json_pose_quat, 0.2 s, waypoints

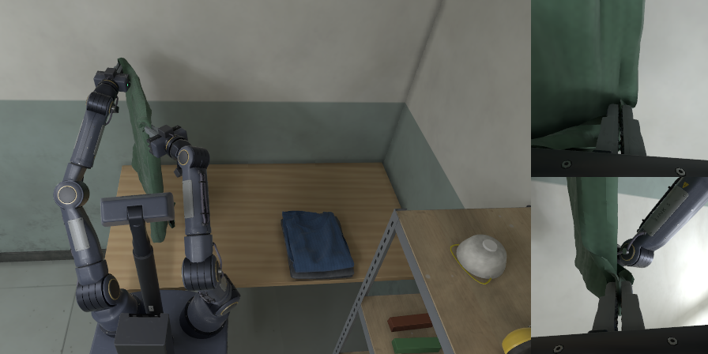R 351 28 736, 73 66 -16, -67 74 0, 4. L 717 190 733, 99 -12 6, 12 99 0, 3. Base. Camera -730 -224 1603, 71 -8 -70, -3 -100 8
{"right": {"position": [0.351, 0.028, 0.736], "rotation": [0.607, -0.275, 0.709, 0.232], "gripper": 0.004}, "left": {"position": [0.717, 0.190, 0.733], "rotation": [0.726, 0.040, 0.685, -0.042], "gripper": 0.003}, "base": [0.000, 0.000, 0.000]}

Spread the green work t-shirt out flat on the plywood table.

{"right": {"position": [0.349, 0.037, 0.733], "rotation": [0.597, -0.294, 0.705, 0.247], "gripper": 0.000}, "left": {"position": [0.725, 0.187, 0.730], "rotation": [0.725, 0.036, 0.687, -0.036], "gripper": 0.000}}
